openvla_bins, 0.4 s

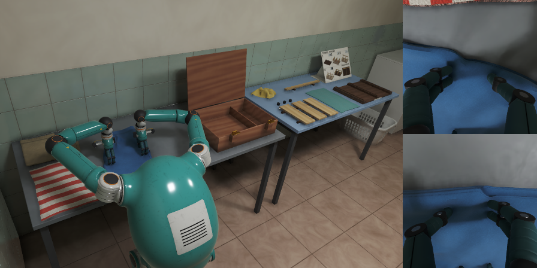R -358 93 1848, -8 82 56, 49 52 -70, 63, tips 0 -41 146, 12 40 146, -12 40 147. L -526 139 1757, -8 83 54, -49 -51 71, 64, tips 0 41 146, 12 -40 147, -12 -40 146. Base. Camera 1153, 8 -83 -55

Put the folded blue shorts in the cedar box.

128 132 131 128 128 128 129 128 128 128 128 128 128 128 128 128 128 132 131 128 128 128 130 128 128 128 128 128 128 128 128 128 128 128 128
